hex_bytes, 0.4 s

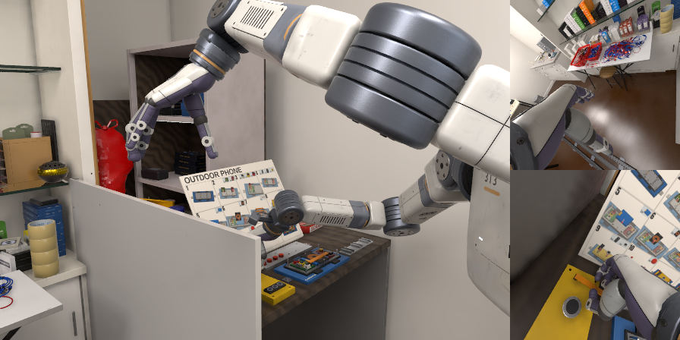R -20 473 1026, -12 99 -11, -68 0 73, 8, tips 18 30 107, 18 63 108, 7 43 74, -10 40 66, -21 39 59. L -128 86 623, 0 100 0, 100 0 1, 96, tips 15 12 123, 21 -106 124, 4 -106 125, -13 -107 122, -28 -104 102. Base. Camera 1311, 0 18 98, 100 1 0

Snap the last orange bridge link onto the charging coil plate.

7EA7FC8517FA7FD825EB1800800800800800800800800800800800800800800800800800800800800800000800800800800800800800800800800800800800800800800800800
